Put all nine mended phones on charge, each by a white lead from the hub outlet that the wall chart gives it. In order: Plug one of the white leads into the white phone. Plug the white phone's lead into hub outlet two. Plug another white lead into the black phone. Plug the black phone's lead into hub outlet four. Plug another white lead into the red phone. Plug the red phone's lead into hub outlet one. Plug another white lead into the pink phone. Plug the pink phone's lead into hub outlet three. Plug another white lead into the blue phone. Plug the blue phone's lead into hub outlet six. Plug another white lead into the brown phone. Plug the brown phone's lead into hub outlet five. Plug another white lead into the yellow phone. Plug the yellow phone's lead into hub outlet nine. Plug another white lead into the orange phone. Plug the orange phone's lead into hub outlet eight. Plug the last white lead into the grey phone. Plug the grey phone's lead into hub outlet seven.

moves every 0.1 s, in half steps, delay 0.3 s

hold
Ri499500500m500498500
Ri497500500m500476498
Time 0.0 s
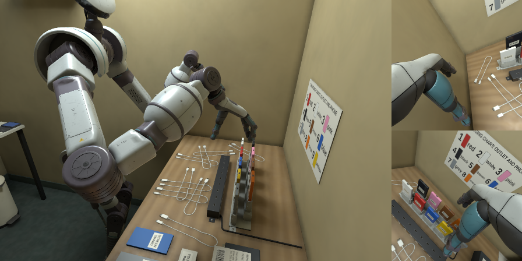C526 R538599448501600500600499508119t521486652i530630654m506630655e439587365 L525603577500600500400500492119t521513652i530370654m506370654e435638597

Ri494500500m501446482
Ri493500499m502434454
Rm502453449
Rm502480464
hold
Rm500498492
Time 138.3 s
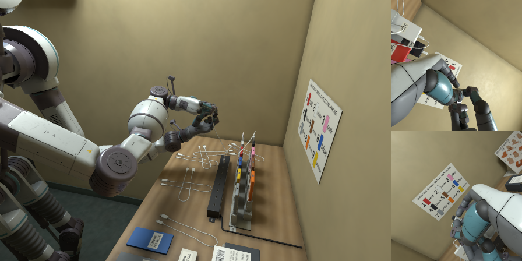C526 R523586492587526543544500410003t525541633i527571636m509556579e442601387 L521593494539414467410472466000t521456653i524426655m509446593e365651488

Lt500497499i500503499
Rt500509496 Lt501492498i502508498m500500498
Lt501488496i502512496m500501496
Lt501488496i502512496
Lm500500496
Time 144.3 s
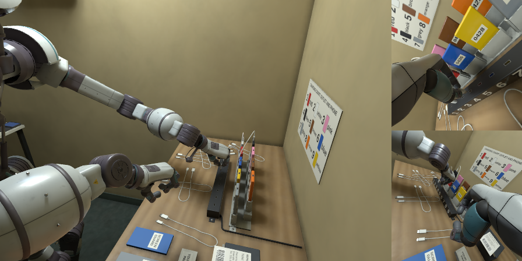C526 R477628398515596522578475557009t524537633i526580635m509554592e385569276 L535657480520587546402515514000t522453654i526430655m509444578e415606538

L500502500500500500500
hold
L500500500498498500500
L502502502490496503500
L503504504484496504500
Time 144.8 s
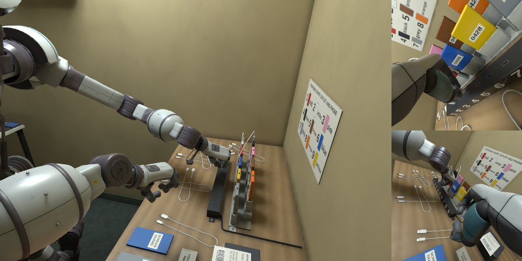C526 R477628398515596522578474557009t524537633i526580635m509554592e385569276 L535657480520586546402515514000t522453654i526430655m509444578e415606538

L503504506482494505500
L503506506484494504500
L505504507486498504500
L503506508490500501500
L503504508
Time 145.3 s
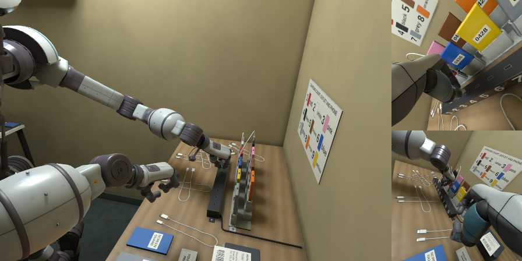C526 R477628398515596522578474557009t524537633i526580635m509554592e385569276 L535658480515592536401513507000t522453654i526430655m509444578e414607538

L503506506500500500500
L505504503
L502506500506500499500
L499506494516500496500
L496508488523500493500
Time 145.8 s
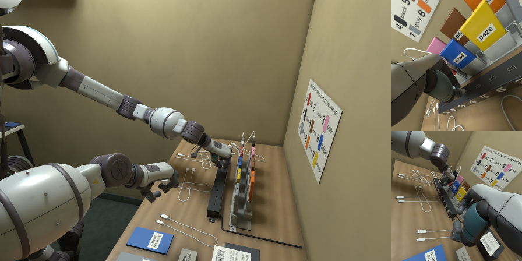C526 R477628398515596522578474557009t524537633i526580635m509554592e385569276 L536660482514594532401513507000t522453654i526430655m509444578e413607539

L494510485527500490500
L496510486523500493500e510502482
L499508494512500496500
hold
L500506502
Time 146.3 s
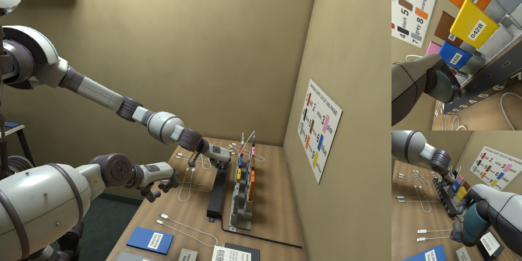C526 R477628398515596522578475557009t524537633i526580635m509554592e385569276 L536660479520585548402517510000t521452653i526430655m509444578e415608534

hold
hold
L499508504500498498500t505485495i502516494
L499510506499496496500i502517494
L499510504499496496500t505484494
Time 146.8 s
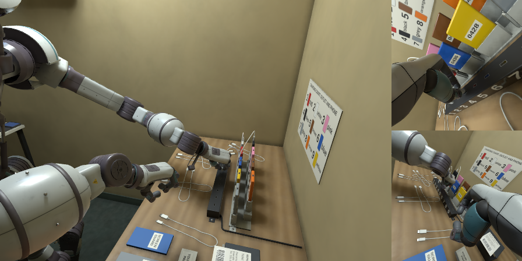C526 R477628398515596522578474557009t524537633i526580635m509554592e385569276 L536660480520584550402518510000t521452653i526430655m509444578e416608534

L498512500
L498512500500498498500
L500512502
L501512504
hold
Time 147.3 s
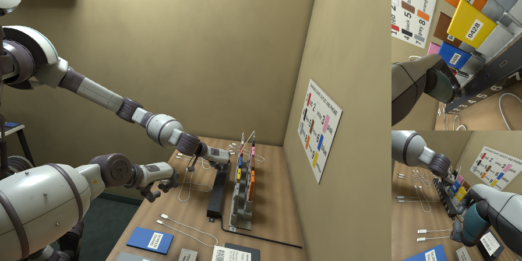C526 R477628398515596522578474557009t524537633i526580635m509554592e385569276 L535661480522584549402521507000t521452653i525430656m509444578e415609534

L501512504500500500500
hold
Lt506482494i503520492
L499514504500500498500t506480493i503523491
L499516506499502494500t506479492i503524490
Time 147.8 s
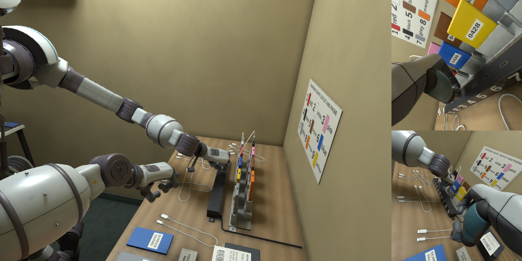C526 R477628398515596522578474557009t524537633i526580635m509554592e385569276 L535661480522584549403522507000t521452653i525430656m509444578e414609534

L499518506499500494500
L499520508499500494500i504523490
L501522504
L501524504
L503522506
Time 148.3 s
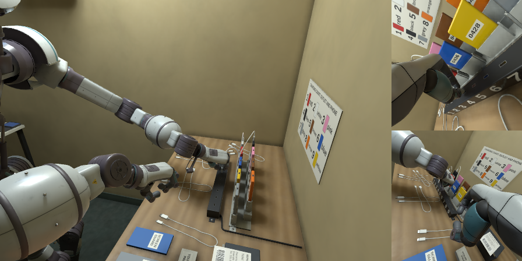C526 R477628398515596522578474557009t524537633i526580635m509554592e385569276 L535661480527583548404527507000t520451653i524430655m509444578e413610535

L503518510
hold
L501518506
hold
hold
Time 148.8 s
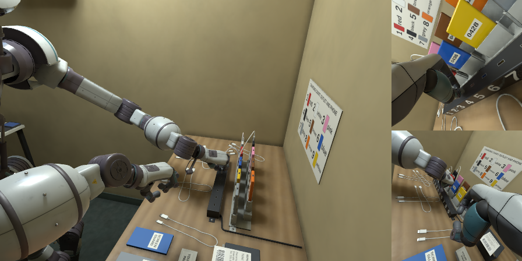C526 R477628398516596522578474557009t524537633i526580635m509554592e385569276 L535663480527583548404527508000t520451652i524430655m509444578e412611535

hold
L503514506503500506500t506485495i503518494
L505508503504502512500t502495498i501506498
L504504501502502514500t500501500i500500499
L504500499502502514500i500500499
L501496494i500499500
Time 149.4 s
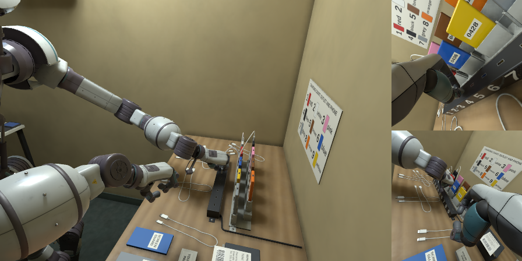C526 R477628398515596522578474557009t524537633i526580635m509554592e385569276 L535663480525583549403525508000t520451652i524429655m509444578e413610534

R500500502 L499494490t501500500
R501502508497502505500 L491490483t500502499i499497500
R507504519494504511500 L482484476502502500500t501507500i499494500m500502503e504494501
R513506536487508520500 L465478479502508500500t501510500i499492499m500501505
R518508554480512529500e592538561 L446472492502512500500t501507501i499495500m500501510
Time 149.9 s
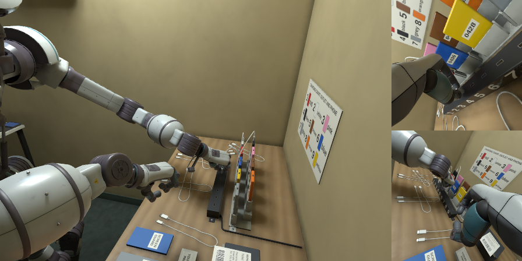C526 R477628399515596522578475557009t524537633i526580635m509554592e386570277 L535662479520584550402517509000t520454653i524427655m509444578e415609533

R521508572477516534500e616542586 L429466510502518500500i500498500
R522508584475518536500e625542607 L419464528502524500500m500499505
R523512592478520527500e616542615 L427466553504528499500m500500503
R524512598484524516500e600540615 L446464577504530499500t501500500m500500503
R523520602491526505500e579542610 L466468598504532501500
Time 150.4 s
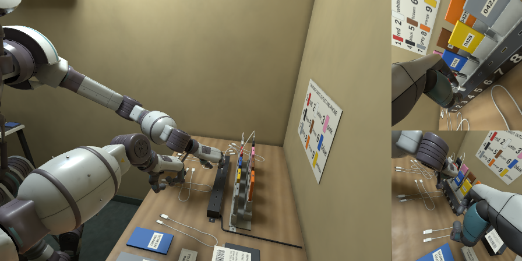C526 R481630411493600507587503549009t524537633i526580635m509554592e411580295 L522653476527583549404519521010t521463653i523420655m509446588e407607548

R523526606493526495500 L482468614504532499500m500500502
R524528608497526490500 L492466622502532500500
R522536608499526490500 L492470624502534500500e424412600
R523542606498526488500 L494468622502534498500e426404590
R523546604496524488500 L494468624502534498500
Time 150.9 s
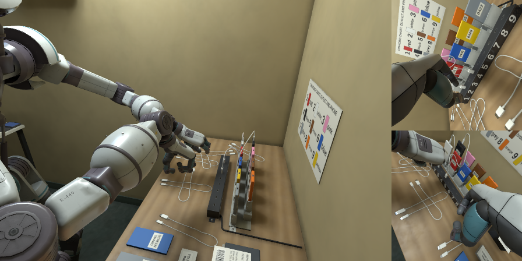C526 R487635438484599500595515528009t524537633i526580635m509554592e431591325 L511643499542580543415518549010t521463653i523420655m509446592e389591578

R521550602496524488500e525536616 L492468624504534499500
R520550598496522488500e518532613 L493468620502532500500
R518546580499518490500e510528594 L496474598500526500500
R513542563499514492500e503522574 L497480575500520498500
R512542553499512494500e500518567 L496484559502516500500e484446516
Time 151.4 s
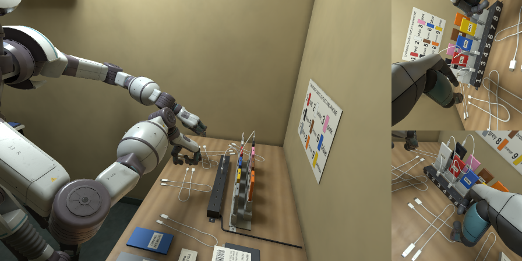C526 R494646466492600501600508504009t524537633i526580635m509554592e438601356 L509635531555577531435517574010t521463653i523420655m509446592e371566597

R512546557499510494500 L499484549502512500500m500500501e492452511
R513556561499510494500 L500490538500510500500e499456506
R512558555499510494500 L501496524
R511546547499508494500
R505538532
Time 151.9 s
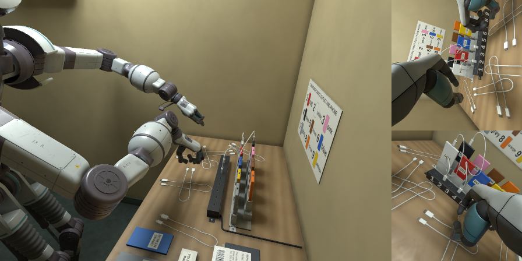C526 R498658483497600501600503492009t524537633i526580635m509554592e438607376 L508630548561576522449517584010t521463653i523420655m509446593e367551602

R503524520500502498500
R503510508
hold
hold
hold
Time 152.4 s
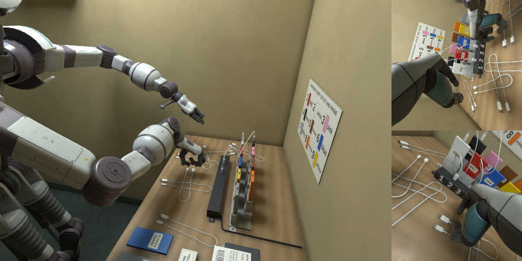C526 R500667493499600499599501487009t524537633i526580635m509554592e436609387 L509629550561576521450517585010t521463653i523420655m509446593e367550602

R501510508502502498500
R504520516502504498500
R506530525502506500500
R508534529502508500500
R503536524e494506531
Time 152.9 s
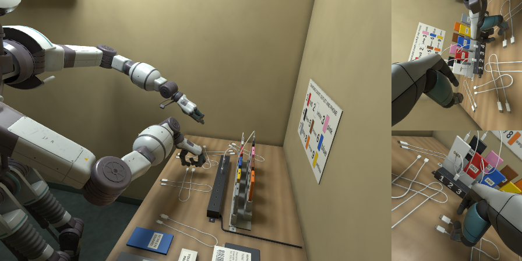C526 R500669494500600500599500486009t524537633i526580635m509554592e435610389 L509629550561576521450517585010t521463653i523420655m509446593e367550602

R502532512502502498500
R503522504
R500514500 L500498498
hold
hold
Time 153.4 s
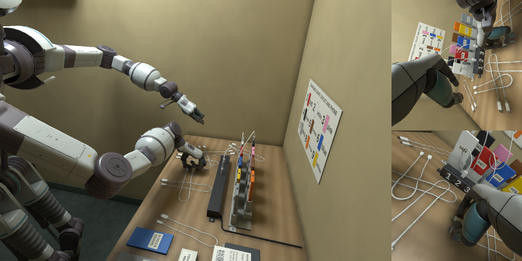C526 R502677500501600502598500482009t524538633i526580635m509554592e434611396 L509630550561576521450517585010t521463653i523420655m509446593e367550602

hold
hold
Ri500498500
Rt501502502i501495500
hold
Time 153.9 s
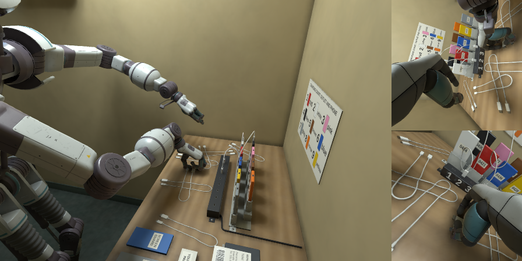C526 R502678500500600502598500482007t524539632i526580635m509554592e433612396 L509630550561576521450517585010t521463653i523420655m509446593e367550602

Rt500502501i500495500
Rt500502501i500495500
Ri500495500
R500510498t500499501i500499499
Rt501502499i501496497m500500497
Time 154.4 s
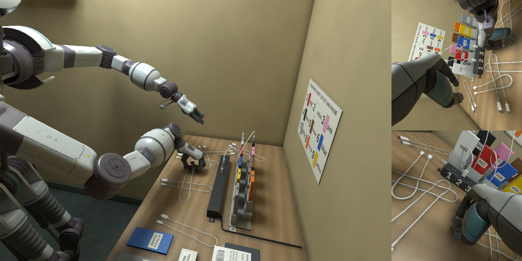C526 R502678500500600502598500482001t524542632i527574636m509554592e433612396 L509629550561576521450517585010t521463653i523420655m509446593e367550602

Rt501504498i501494496m500499496
Rt501505498m500500496
Rt501506499i501492497m500500496
R500506498m500500496
R500502498m500500496
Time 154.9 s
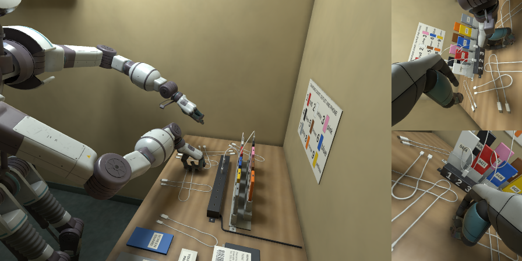C526 R502678500500600502598500482001t524542632i527573635m509553589e433612396 L509629550561576521450517585010t521463653i523420655m509446593e367550602

R500492498t501506498m500500496
R500478498
R498454498502500498500t501507497m500500496
R495432495508500499500e514484472
R492412487516500498500e515486449
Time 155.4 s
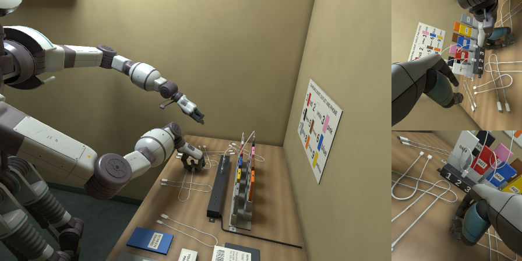C526 R502676500501600502598500482001t524541633i527572636m509554583e434611395 L509629550561576521450517585010t521463653i523420655m509446593e367550602

R489396481526500496500m500502499e508492432
R486386474536500495500e499500413
R485378468543500492500e490506402
R481380464551500491500e477516396
R479386465555500492500e465522398
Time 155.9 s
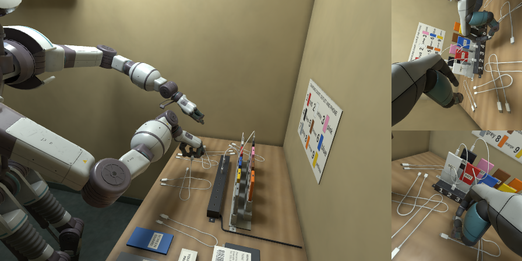C526 R500650497505598521598499481002t524541633i527572636m509555579e436609379 L509629550561576521450517585010t521463653i523420655m509446593e367550602

R481392466557500492500e456526405
R483400468557500490500e449530414
R483408468559498489500e442534423
R484412470559498489500e436538435
R486416474559500489500e430542452
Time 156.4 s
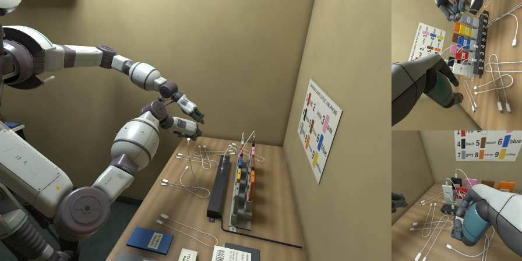C526 R495618489513575565598499481002t524541633i527572636m509556579e427615354 L509629550561576521450517585010t521463653i523420655m509446593e367550602

R487420478559500489500e427548468
R487424480559500487500e425554487
R489426481557500488500e428558504
R490424485549500491500e444548518
R492424489537500493500e463534524
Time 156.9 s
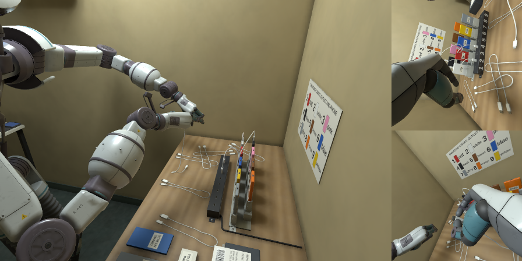C526 R491593483518530594598499482002t524541633i527572636m509556579e410625342 L509629550561576521450517585010t521463653i523420655m509446593e367550602

R495428493523500495500e489514522
R497436494514500498500e508500515
R500446498e520490509
R498454500e523486507
R500458500e523486507
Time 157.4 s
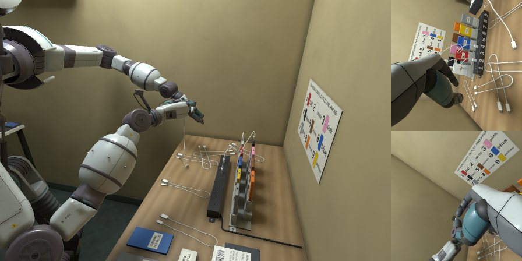C526 R489572480518501598598499482002t524541633i527572636m509556579e404631346 L509629550561576521450517585010t521463653i523420655m509446593e367550602

R500462500e523486505
R500462500e523484505
R500462500e523484505
R500462500e525484506
R500460500e527482506
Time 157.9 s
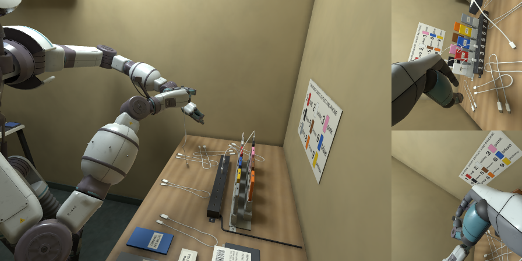C526 R488560480518500598598499482002t524541633i527572636m509556579e410627347 L509629550561576521450517585010t521463653i523420655m509446593e367550602

R500448500e534476509
R500434502e542466510
R500416502e553456515
R500400500e563444519
R500388500e570434522
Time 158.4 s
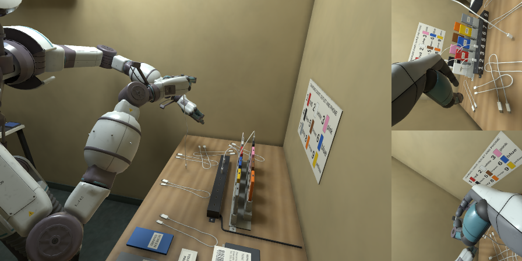C526 R488547480518500598598499482002t524541633i527572636m509556579e419621350 L509629550561576521450517585010t521463653i523420655m509446593e367550602

R500384500e570428526
R500392502e562428525
R500412500t502508496i501494497m500500499e550438521
R500436500e535454515
R500460500e522472511
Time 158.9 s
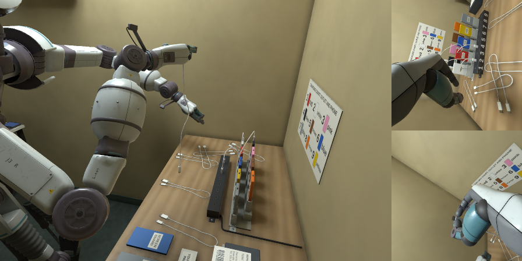C526 R488518480518500598598500482002t524541633i527572636m509556579e436604356 L509629550561576521450517585010t521463653i523420655m509446593e367550602

R500480500e509486507
Re502496502
hold
hold
hold
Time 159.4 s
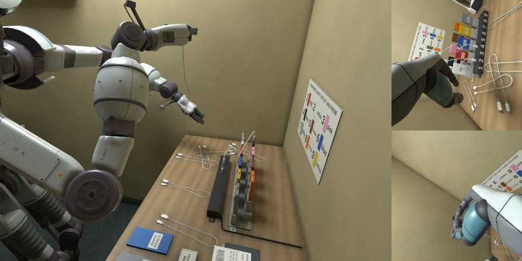C526 R488508480518500598598499482002t524542633i527572636m509556578e442597358 L509629550561576521450517585010t521463653i523420655m509446593e367550602

hold
hold
hold
hold
hold
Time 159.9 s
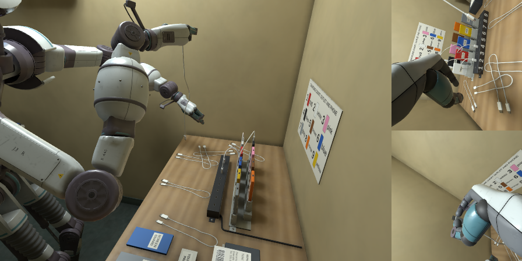C526 R488508480518500598598499482002t524542633i527572636m509556578e442597358 L509629550561576521450517585010t521463653i523420655m509446593e367550602

hold
hold
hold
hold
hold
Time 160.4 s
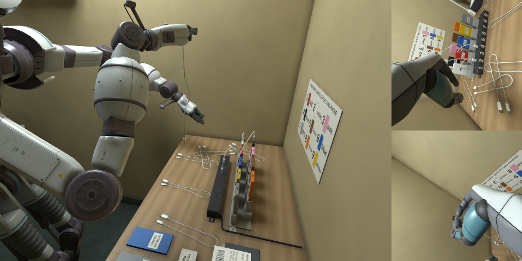C526 R488508480518500598598499482002t524542633i527572636m509556578e442597358 L509629550561576521450517585010t521463653i523420655m509446593e367550602

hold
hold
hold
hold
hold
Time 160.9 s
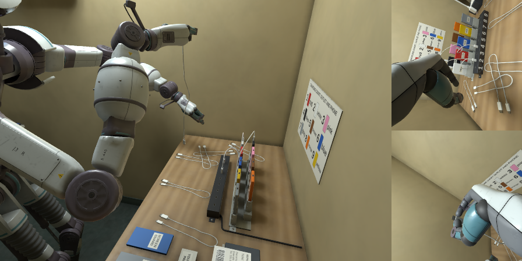C526 R488508480518500598598499482002t524542633i527572636m509556578e442597358 L509629550561576521450517585010t521463653i523420655m509446593e367550602

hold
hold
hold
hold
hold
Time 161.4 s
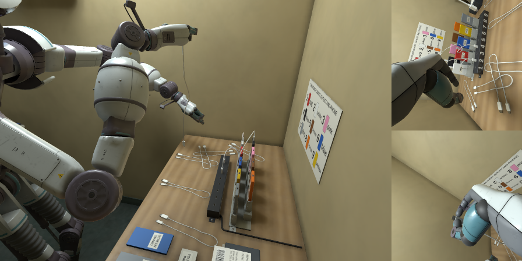C526 R488508480518500598598499482002t524542633i527572636m509556578e442597358 L509629550561576521450517585010t521463653i523420655m509446593e367550602

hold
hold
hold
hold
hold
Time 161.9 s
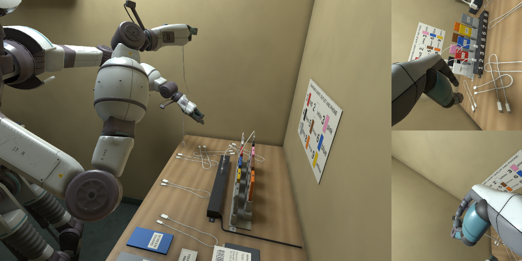C526 R488508480518500598598499482002t524542633i527572636m509556578e442597358 L509629550561576521450517585010t521463653i523420655m509446593e367550602

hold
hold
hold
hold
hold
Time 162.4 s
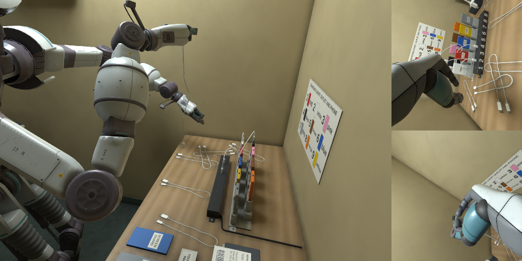C526 R488508480518500598598499482002t524542633i527572636m509556578e442597358 L509629550561576521450517585010t521463653i523420655m509446593e367550602

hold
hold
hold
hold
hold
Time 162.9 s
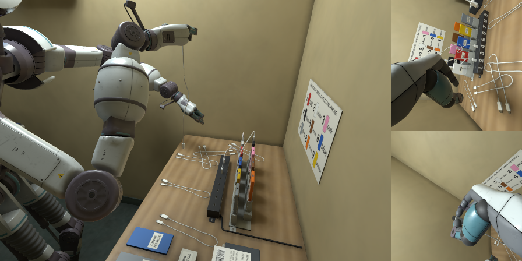C526 R488508480518500598598499482002t524542633i527572636m509556578e442597358 L509629550561576521450517585010t521463653i523420655m509446593e367550602

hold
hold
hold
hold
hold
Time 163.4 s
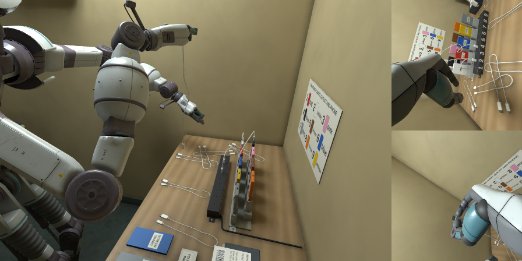C526 R488508480518500598598499482002t524542633i527572636m509556578e442597358 L509629550561576521450517585010t521463653i523420655m509446593e367550602

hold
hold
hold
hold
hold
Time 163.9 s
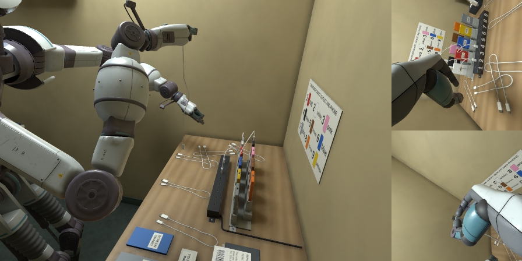C526 R488508480518500598598499482002t524542633i527572636m509556578e442597358 L509629550561576521450517585010t521463653i523420655m509446593e367550602

R500504502
R501510504500496500500
R501520508500492500500
R502530512500488500500
R502536516500484500500
